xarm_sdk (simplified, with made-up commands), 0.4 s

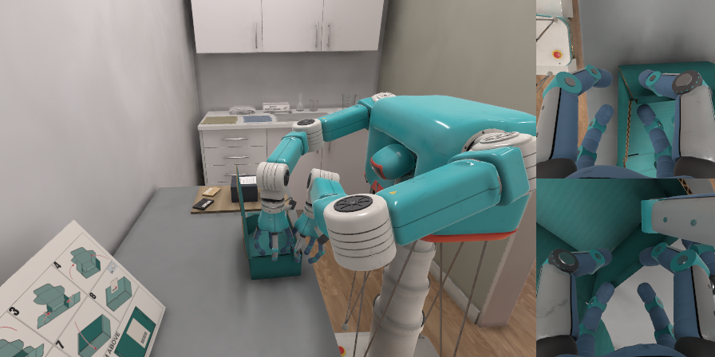R 455 113 887, 1 7 -100, -8 99 7, 40, tips 0 -27 123, 26 0 122, 0 27 123, -26 0 123. L 373 108 867, 22 6 -97, 59 79 18, 40, tips 0 26 123, 26 0 123, 0 -27 123, -26 0 123. Base. Camera 476 745 1374, -2 -92 -40, -100 2 -1
right.set_servo_cartesian([455.1, 113.1, 887.0, 176.0, 0.9, -175.6])
right.set_gripper_position(269)
right.move_thumb(0.0, -26.7, 123.1)
right.move_index(26.4, 0.0, 122.3)
right.move_middle(0.0, 26.7, 123.3)
right.move_ring(-26.1, 0.0, 123.0)
left.set_servo_cartesian([373.1, 108.3, 867.2, 169.5, 7.6, 141.9])
left.set_gripper_position(269)
left.move_thumb(0.0, 26.0, 122.9)
left.move_index(26.0, 0.0, 123.0)
left.move_middle(0.0, -27.3, 123.4)
left.move_ring(-26.2, 0.0, 122.9)
base.move(0.0, 0.0, 0.0)

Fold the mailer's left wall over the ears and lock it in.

right.set_servo_cartesian([456.5, 110.0, 869.8, 176.9, 1.2, -175.6])
right.set_gripper_position(270)
right.move_thumb(0.0, -27.2, 122.8)
right.move_index(33.7, 0.0, 126.9)
right.move_middle(0.0, 26.6, 123.4)
right.move_ring(-28.7, 0.0, 124.2)
left.set_servo_cartesian([366.6, 142.5, 904.4, 177.6, 10.9, 140.5])
left.set_gripper_position(337)
left.move_thumb(0.0, 31.8, 122.9)
left.move_index(31.8, 0.0, 123.0)
left.move_middle(0.0, -31.6, 122.9)
left.move_ring(-32.1, 0.0, 122.9)
